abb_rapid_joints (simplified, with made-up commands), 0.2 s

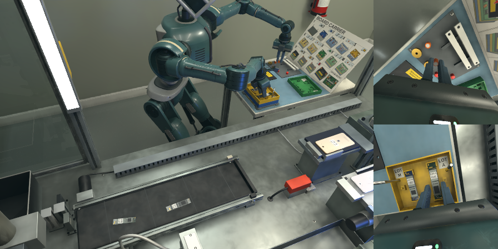R joints 95 8 -107 99 -104 59 51, 428 87 36, 24 25 -94, 72 -70 0, 26. L joints 95 75 -107 88 92 -77 -83, 441 481 26, 1 -1 -100, 100 -9 1, 13. Torso joints 346. Base. Camera 555 -1099 894, -31 65 -69, 90 43 -1
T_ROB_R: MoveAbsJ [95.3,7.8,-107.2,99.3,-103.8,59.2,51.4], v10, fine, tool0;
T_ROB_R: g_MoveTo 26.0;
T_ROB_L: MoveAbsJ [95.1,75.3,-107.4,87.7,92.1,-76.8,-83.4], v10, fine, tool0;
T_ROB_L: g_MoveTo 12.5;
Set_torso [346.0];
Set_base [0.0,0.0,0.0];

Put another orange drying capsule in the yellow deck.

T_ROB_R: MoveAbsJ [98.2,9.2,-104.7,100.9,-100.5,61.6,50.8], v150, fine, tool0;
T_ROB_L: MoveAbsJ [97.9,75.5,-105.4,94.8,91.6,-81.3,-80.2], v300, fine, tool0;
T_ROB_L: g_MoveTo 8.2;
Set_base [-0.2,0.0,0.0];
